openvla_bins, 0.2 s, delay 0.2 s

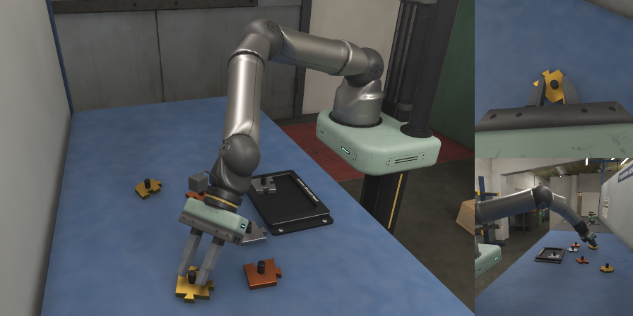R -77 200 656, -36 91 -18, -85 -25 46, 29. Base. Camera 517, 0 -88 -47

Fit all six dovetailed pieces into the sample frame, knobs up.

128 124 126 128 128 128 1 128 128 128
